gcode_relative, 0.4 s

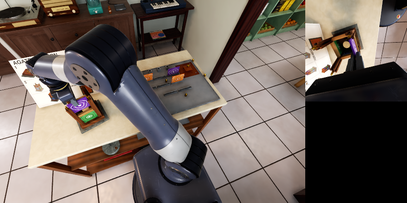R 446 362 225, 0 1 -100, -97 -25 0, 4. Base. Camera 7 132 757, 52 -18 -84, -33 -94 0

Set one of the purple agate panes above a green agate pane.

G91 G1 X0.2 Y-0.7 Z-27.1 A-0.1 B0.1 C0.0 S0.0
